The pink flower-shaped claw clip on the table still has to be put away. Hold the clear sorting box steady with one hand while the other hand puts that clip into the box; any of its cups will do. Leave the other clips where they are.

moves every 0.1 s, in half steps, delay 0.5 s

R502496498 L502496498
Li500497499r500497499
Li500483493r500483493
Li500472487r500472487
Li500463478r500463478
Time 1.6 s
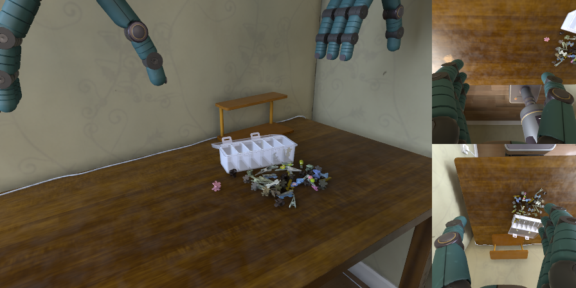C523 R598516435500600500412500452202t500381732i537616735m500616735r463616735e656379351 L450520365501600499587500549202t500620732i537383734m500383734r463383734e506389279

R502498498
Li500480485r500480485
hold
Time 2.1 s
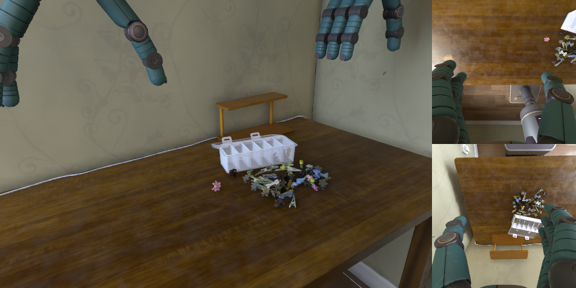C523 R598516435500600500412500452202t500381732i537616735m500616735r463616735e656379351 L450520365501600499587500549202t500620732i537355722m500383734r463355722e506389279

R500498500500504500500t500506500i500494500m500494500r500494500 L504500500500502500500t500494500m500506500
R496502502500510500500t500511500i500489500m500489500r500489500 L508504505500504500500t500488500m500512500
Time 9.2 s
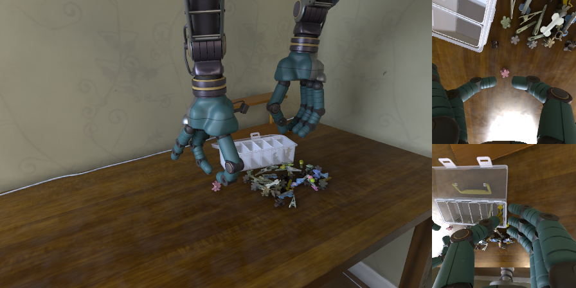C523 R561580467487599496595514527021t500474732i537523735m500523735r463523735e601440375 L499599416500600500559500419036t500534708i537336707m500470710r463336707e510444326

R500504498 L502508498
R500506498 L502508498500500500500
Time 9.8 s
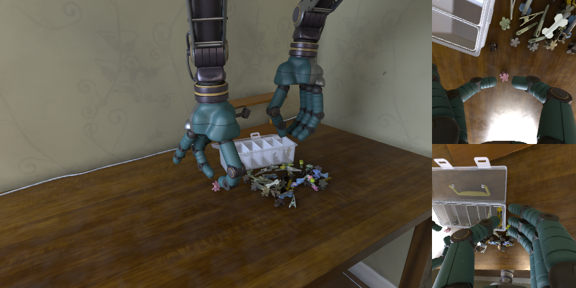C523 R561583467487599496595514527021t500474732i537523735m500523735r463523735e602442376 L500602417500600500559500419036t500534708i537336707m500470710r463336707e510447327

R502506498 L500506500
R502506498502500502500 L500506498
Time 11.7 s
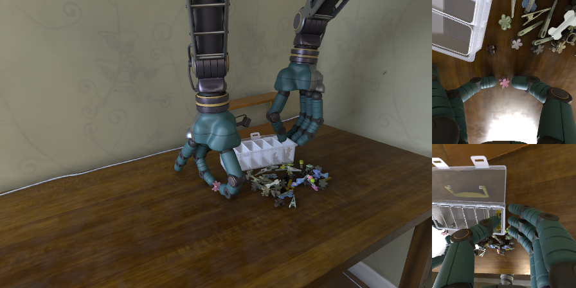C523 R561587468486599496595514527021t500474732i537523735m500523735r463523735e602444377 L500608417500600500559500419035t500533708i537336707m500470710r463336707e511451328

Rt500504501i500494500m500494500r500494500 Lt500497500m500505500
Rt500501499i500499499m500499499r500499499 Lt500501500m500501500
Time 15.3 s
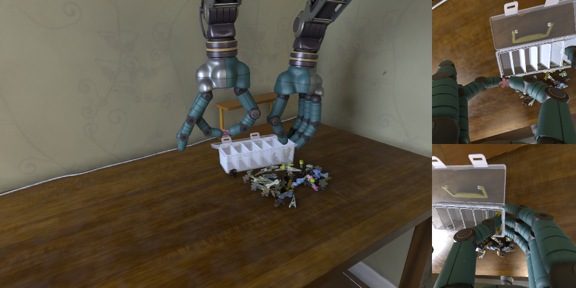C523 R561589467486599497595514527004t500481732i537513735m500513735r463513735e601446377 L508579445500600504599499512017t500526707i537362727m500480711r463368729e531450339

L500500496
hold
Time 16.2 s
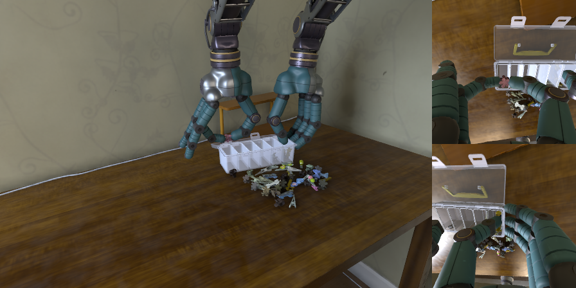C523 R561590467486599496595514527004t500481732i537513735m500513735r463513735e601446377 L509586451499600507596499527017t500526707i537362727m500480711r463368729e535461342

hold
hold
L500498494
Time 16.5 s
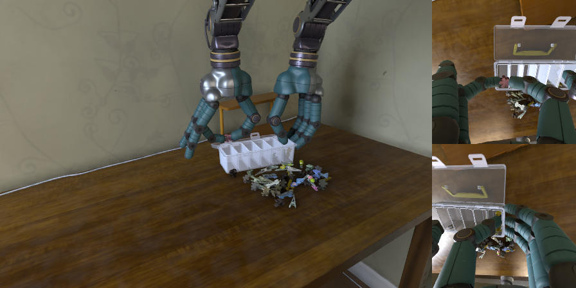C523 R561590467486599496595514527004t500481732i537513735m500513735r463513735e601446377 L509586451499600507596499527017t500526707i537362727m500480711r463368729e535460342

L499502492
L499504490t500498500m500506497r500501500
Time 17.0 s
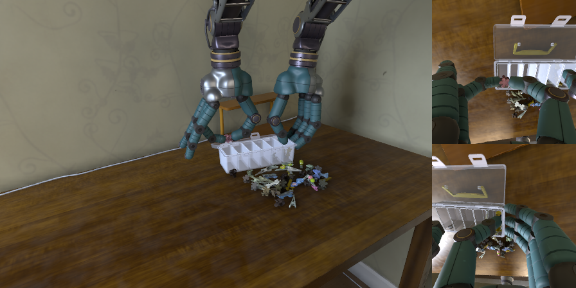C523 R561590467486599496595514527004t500481732i537513735m500513735r463513735e601446377 L509586451499600507596499527017t500526707i537362727m500480711r463368729e534460342

L500506494500498502500
L498506494
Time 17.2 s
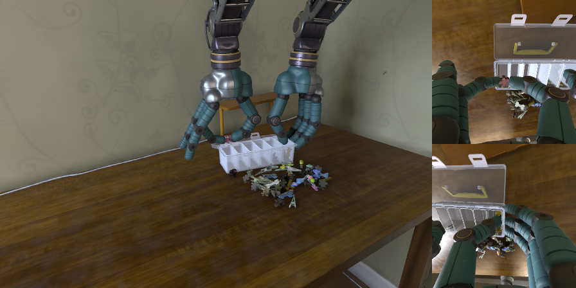C523 R561589467486599496595514527004t500481732i537513735m500513735r463513735e601446377 L509587450499600507596499527017t500526707i537362727m500480711r463368729e534459342

L500508494
L500508494
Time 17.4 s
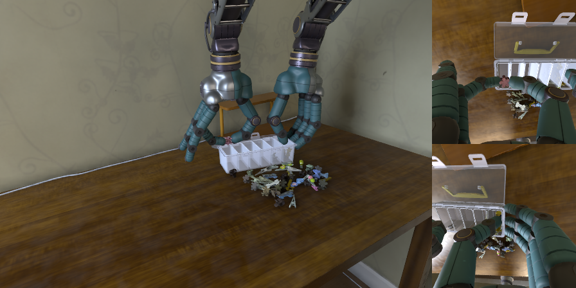C523 R561589467486599496595514527004t500481732i537513735m500513735r463513735e601446377 L509588450499600507596499527018t500526708i537362727m500480711r463369729e534459341

L500506496
hold
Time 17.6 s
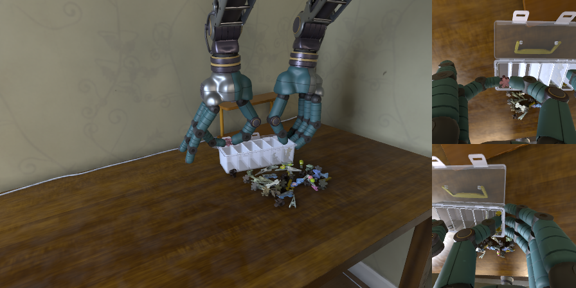C523 R561589467486599496595514527004t500481732i537513735m500513735r463513735e601446377 L509589449499600506596499528018t500526708i537362727m500481711r463369729e534460342

hold
hold
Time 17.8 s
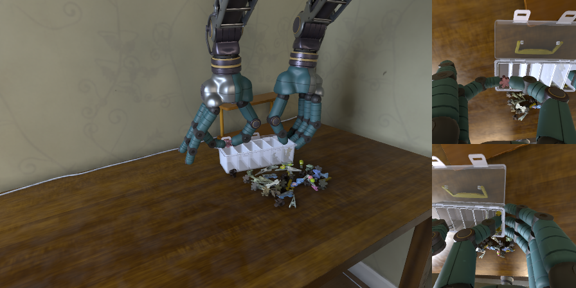C523 R561590467486599496595514527004t500481732i537513735m500513735r463513735e601446377 L509590449499600506596500528018t500526708i537362727m500481711r463369729e534460342

hold
hold
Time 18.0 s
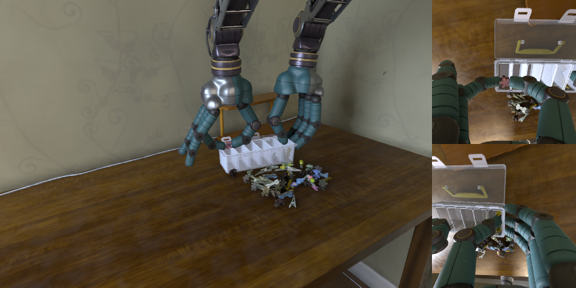C523 R561590467486599496595514527004t500481732i537513735m500513735r463513735e601446377 L509591449499600506596500528018t500526708i537362727m500481711r463369729e534460342

Lt500499500i500496497m500503499
Lt500501500i500499500m500501500
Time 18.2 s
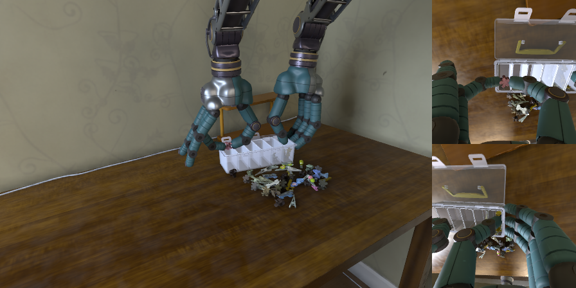C523 R561589467486599496595514527004t500481732i537513735m500513735r463513735e601446377 L509591449499600506596500528018t500526708i537362727m500481711r463369729e534461342

Lm500499500
Lt500502500m500498500
Lt500502500m500497500
Lt500503500i500499499m500496500r500498499
Lt500506500i500487491m500492500r500483490
Lt500504500i500484488m500493499r500479487
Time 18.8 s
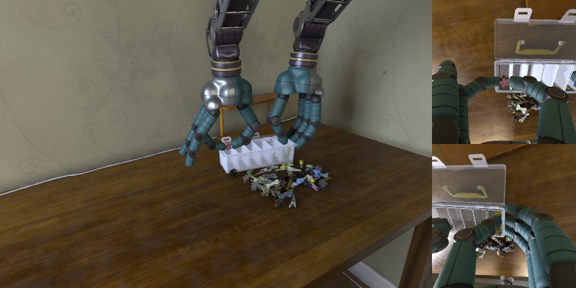C523 R561590467486599496595514527004t500481732i537513735m500513735r463513735e601446377 L509591449499600506596500528019t500527708i537363727m500480711r463369729e534461342

Li500484488r500479486
Li500486489r500484488
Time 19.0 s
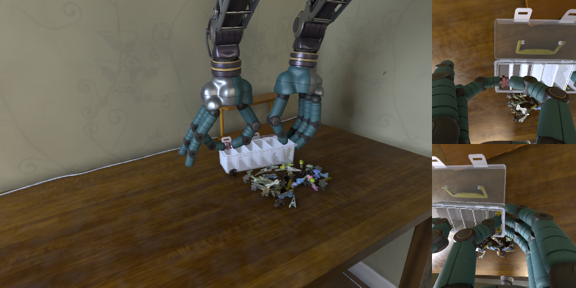C523 R561590467486599496595514527004t500481732i537513735m500513735r463513735e601446377 L509591449499600506596500528021t500528708i537362727m500479711r463369729e534461342

Li500490491r500488491
Li500493494r500492494
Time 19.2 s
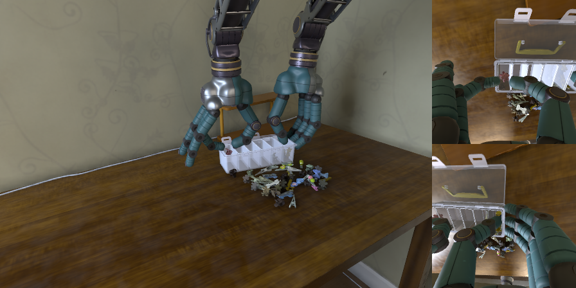C523 R561590467486599496595514527004t500481732i537513735m500513735r463513735e601446377 L509591449499600506596500528025t500529708i537361726m500477711r463368728e534461342

Lr500496496
hold
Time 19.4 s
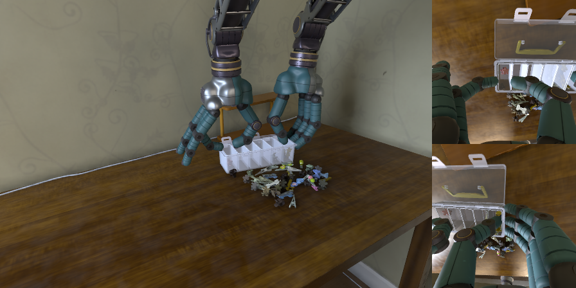C523 R561590467486599496595514527004t500481732i537513735m500513735r463513735e601446377 L509591449499600506596500528032t500532708i537352720m500472711r463355721e534461342

Lr500499499
hold
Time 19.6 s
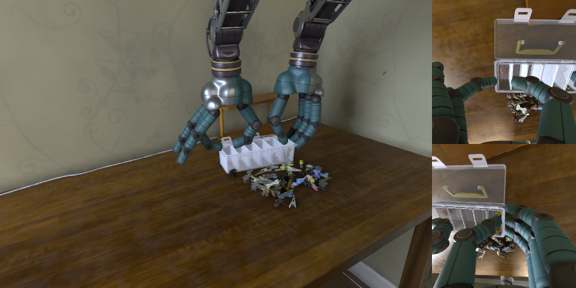C523 R561590467486599496595514527004t500481732i537513735m500513735r463513735e601446377 L509591449498600506596500528034t500533708i537341711m500471710r463343712e534461342

hold
Rt500503499i500499500m500499500r500499500 L502490496
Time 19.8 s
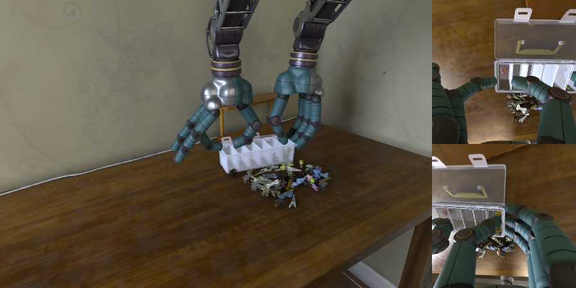C523 R561590467486599496595514527004t500481732i537513735m500513735r463513735e601446377 L509591449498600506596500528034t500533708i537337707m500471710r463337708e534461342

R502496498t500499500i500499500m500499500r500499500 L502482496
R502490498i500501500m500501500r500501500 L500470496
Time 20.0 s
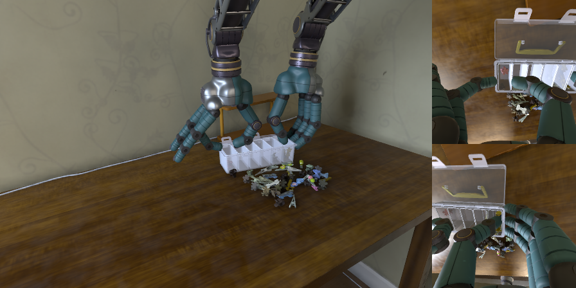C523 R561590467486599496595514527004t500481732i537513735m500513735r463513735e601446377 L509591449499600506596500528034t500533708i537336707m500470710r463337707e534461342

R504482498t500498500i500502500m500502500r500502500 L500462496
R502464498t500498500i500503500m500503500r500503500 L500452496
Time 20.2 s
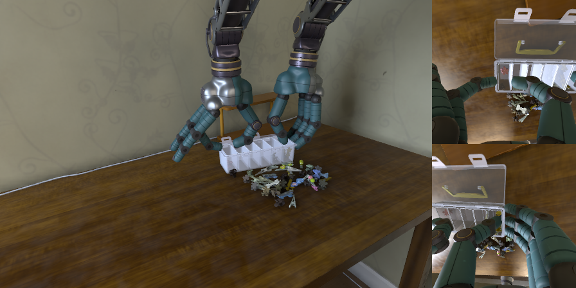C523 R561590467486599496595514527004t500481732i537513735m500513735r463513735e601446377 L509591449499600506596500528034t500533708i537336707m500470710r463336706e534461342

R500450498t500498500i500503500m500503500r500503500 L500448494500500500500
R498442496i500504500m500504500r500504500 L500452494
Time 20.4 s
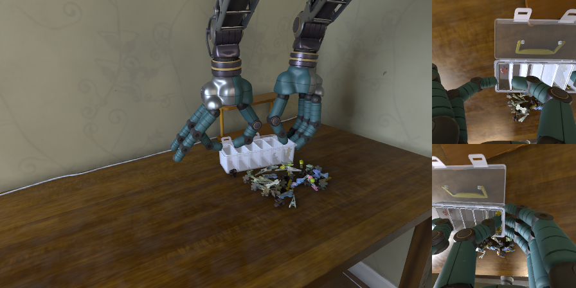C523 R561589467486599496595514527005t500480732i537513735m500513735r463513735e601446377 L509590449498600507596500528034t500533708i537336707m500470710r463336707e534460342

R500448496t500501500m500504500r500504500 L500458496
R500464498t500501500 L500474496
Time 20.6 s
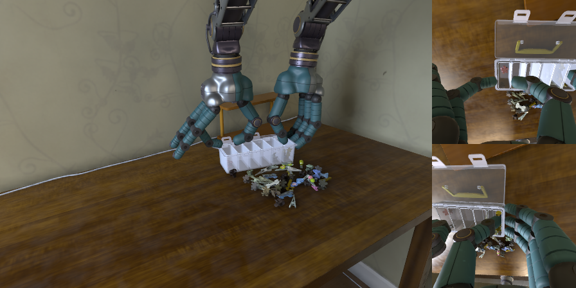C523 R561589467486599496595514527006t500479732i537514735m500513735r463513735e602446377 L509588449498600507596500528034t500533708i537336707m500470710r463336707e534458341

hold
hold
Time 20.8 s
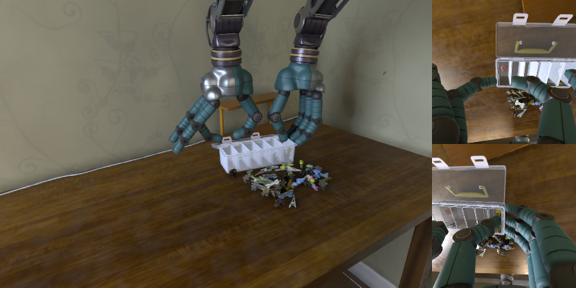C523 R561585468486599497595515527009t500478732i537515735m500515735r463515735e602444377 L509583449498600507596500528034t500533708i537336707m500470710r463336707e534455341

hold
hold
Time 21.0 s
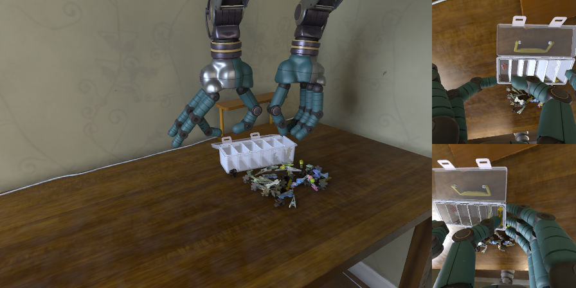C523 R561580467486599497595515527012t500477732i537518735m500517735r463517735e602440376 L509579449498600507596500528034t500533708i537336707m500470710r463336707e534451340

hold
L502494498
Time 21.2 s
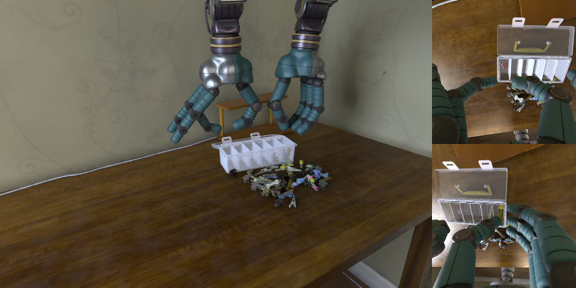C523 R561577467486599497595514527013t500478732i537519735m500519735r463519735e602437375 L509576449498600507596500528034t500533708i537336707m500470710r463336707e534449340

hold
hold
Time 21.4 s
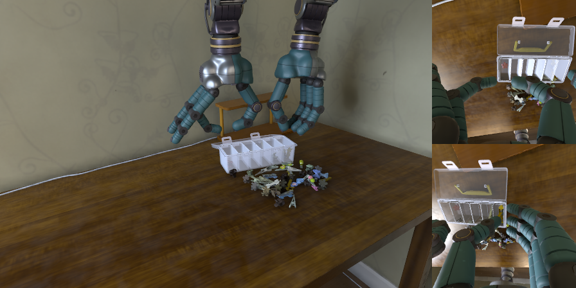C523 R561577468486599496595514527013t500478732i537519735m500520735r463519735e602438375 L509577449498600507596500528034t500533708i537336707m500470710r463336707e534450340

hold
hold
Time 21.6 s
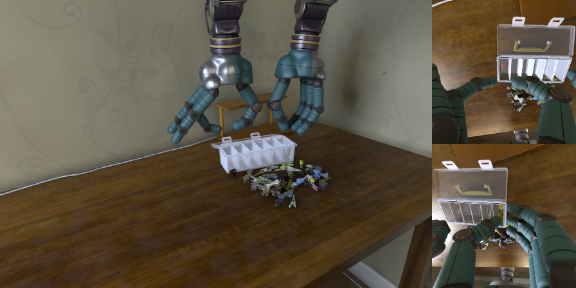C523 R561577467486599496595514527013t500478732i537519735m500520735r463519735e602437375 L509577449498600507596500528034t500533708i537336707m500470710r463336707e534450340

R500480496t500495500i500506500m500505500r500505500 L498478494t500505500m500494500e492508497
R502462494t500489500i500511500m500511500r500511500 L499460488t500509506m500489509
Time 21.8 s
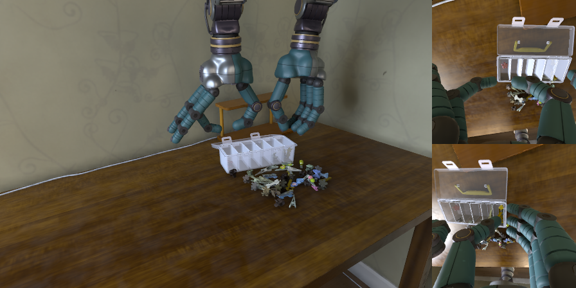C523 R561577467486599496595514527013t500478732i537519735m500520735r463519735e602437375 L509577449498600507596500528034t500533708i537336707m500470710r463336707e534450340

R509442491t500484500i500516500m500515500r500515500 L496440476t500513516m500487518
R515436483t500482500i500517500m500517500r500517500 L497436464t500515522m500489519
R524436478t500481500i500518500m500518500r500518500 L494440451
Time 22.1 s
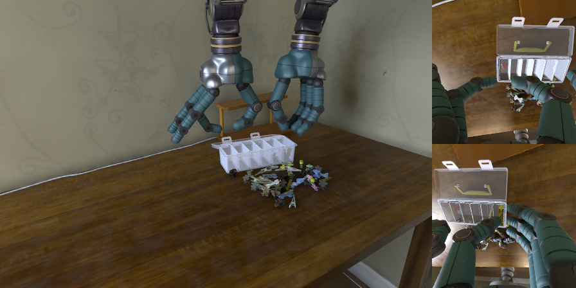C523 R561577467486599496595514527013t500478732i537519735m500520735r463519735e602438375 L509577449498600507596500528034t500533708i537336707m500470710r463336707e534450340

R530444472t500483500i500516500m500516500r500516500 L492450443m500494507
R532456472 L492464445t500503503
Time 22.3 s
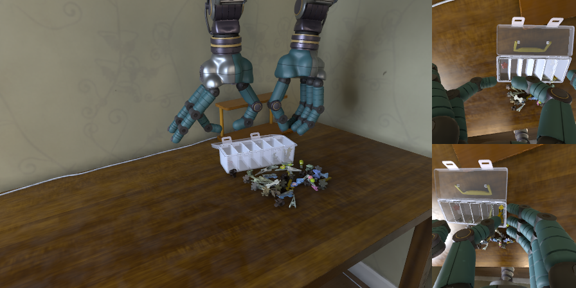C523 R561577467486599496595514527015t500477732i537520735m500520735r463520735e602437375 L509576449498600507596500528036t500534708i537336707m500469710r463336707e534449340

R528468478 L493474455t500499499
R517482487 L496486474t500499499
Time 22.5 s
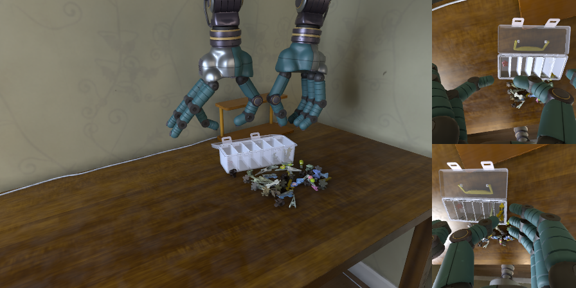C523 R562570467486599497595514527037t500466732i537532735m500531735r463531735e604429373 L509569446498600507596500528058t500543719i537336707m500457724r463336707e532438336

hold
hold
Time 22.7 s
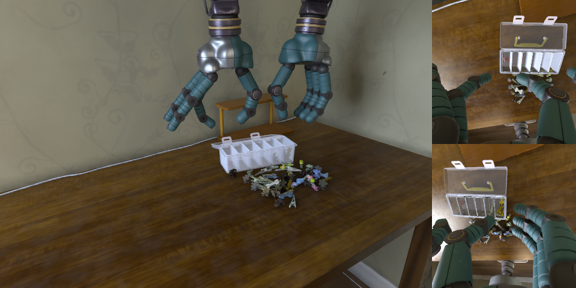C523 R565563464486599497595515527059t500455732i537542735m500542735r463542735e605422370 L508563441498600508596500528070t500552731i537336707m500454731r463336707e530429332

L500500496
hold
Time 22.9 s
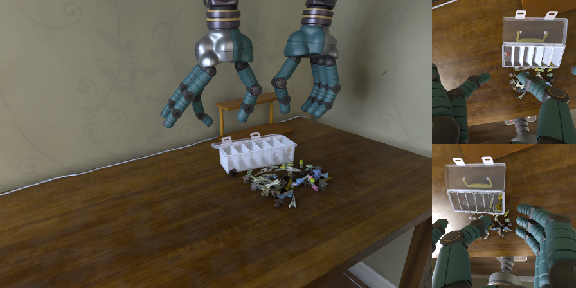C523 R568559462485599497595515527073t500448732i537549735m500549735r463549735e607418368 L507560436498600508596500528076t500554733i537336707m500450734r463336707e529423328

L500494496
R500496496
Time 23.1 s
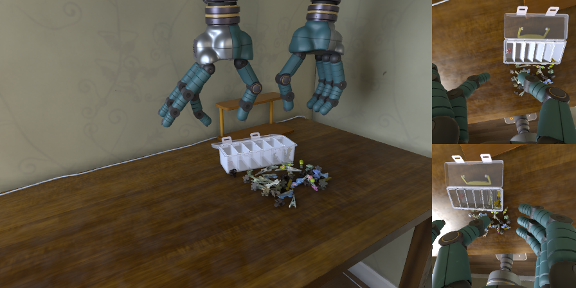C523 R570558461485599497595515527075t500447732i537550735m500550735r463550735e607417368 L507559434498600508596500528075t500552732i537336707m500449734r463336707e529422328

hold
L500498500
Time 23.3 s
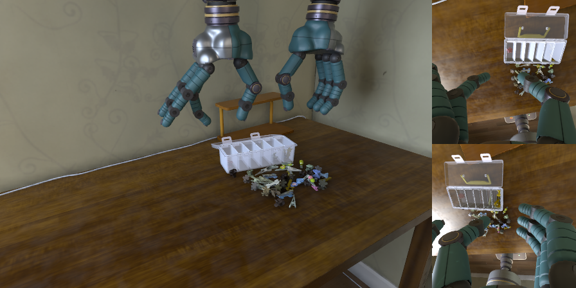C523 R569558461486599497595514527075t500447732i537550735m500550735r463550735e607417368 L507559434498600507596500528075t500553732i537336707m500449734r463336707e529423328

L498498500
hold
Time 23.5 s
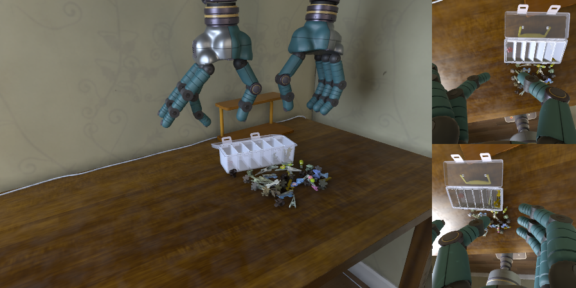C523 R569558461486599496595514527075t500447732i537550735m500550735r463550735e607417368 L507559434498600507596500528075t500553732i537336707m500449734r463336707e529423328

hold
hold
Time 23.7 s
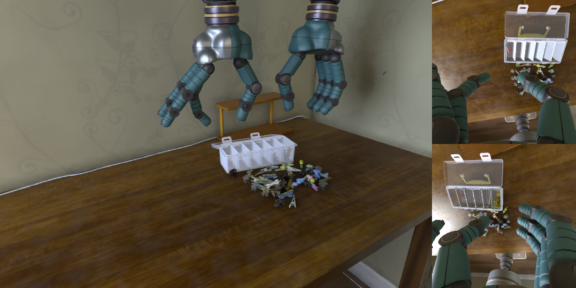C523 R570558461486599496595514527075t500447732i537550735m500550735r463550735e607417368 L507559434498600507596500528075t500553732i537336707m500449734r463336707e529423328

hold
hold
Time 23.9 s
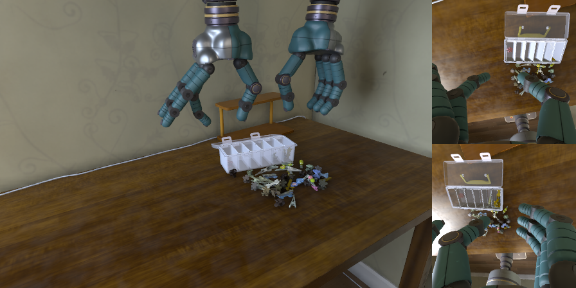C523 R569559461486599496595514527075t500447732i537550735m500550735r463550735e607417368 L507559434498600507596500528075t500553732i537336707m500449734r463336707e529423328

hold
hold
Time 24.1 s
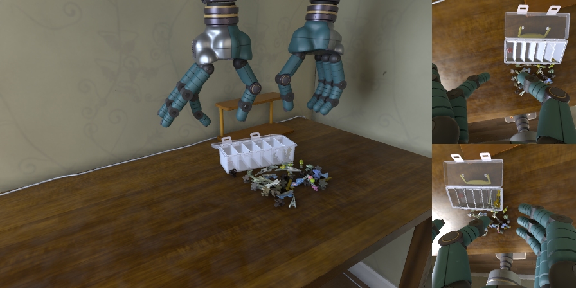C523 R569559461486599496595514527075t500447732i537550735m500550735r463550735e607417368 L507559434498600506596500528075t500553732i537336707m500449734r463336707e529424328

hold
hold
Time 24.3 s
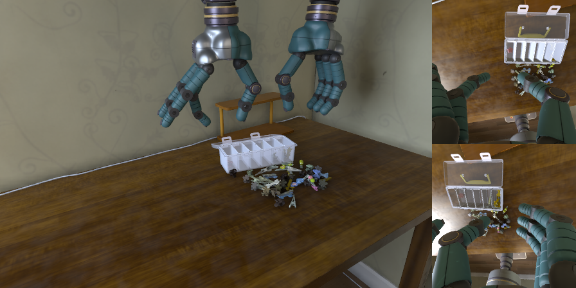C523 R569558461486599496595514527075t500447732i537550735m500550735r463550735e607417368 L507559434498600507596500528075t500553732i537336707m500449734r463336707e529423328

hold
hold
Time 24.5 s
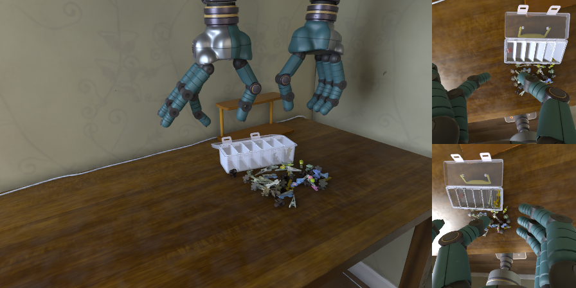C523 R569558461486599496595514527075t500447732i537550735m500550735r463550735e607417368 L507559434498600507596500528075t500553732i537336707m500449734r463336707e529423328

hold
hold
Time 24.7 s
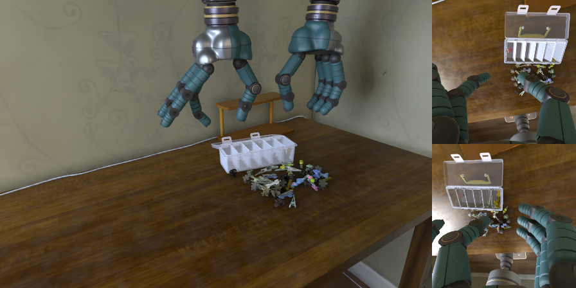C523 R569558461486599496595514527075t500447732i537550735m500550735r463550735e607417368 L507559434498600507596500528075t500553732i537336707m500449734r463336707e529423328

done
